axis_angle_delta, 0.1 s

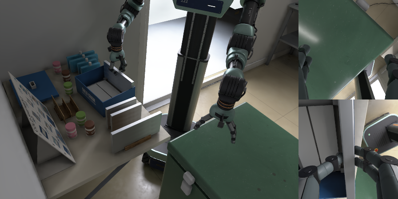R 326 -353 984, -2 1 -100, -89 45 3, 12, tips 0 -14 145, 12 15 146, -12 15 146. L 656 237 1086, 0 0 -100, 0 -100 0, 126, tips 0 75 145, 12 -74 147, -12 -74 147. Base. Camera 1366 175 1806, -72 -22 -66, -35 93 7

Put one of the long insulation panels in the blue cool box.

right position: 0.0 0.0 -0.2; rotation: -0.22 -0.97 -0.08 0.4; gripper: 0.0; thumb: 0.0 2.1 -1.1; index: 0.0 -1.6 -0.7; middle: 0.0 -1.8 -0.8
left position: 0.0 0.0 0.0; rotation: -0.41 0.91 0.01 0.1
base: 0.0 0.0 0.0
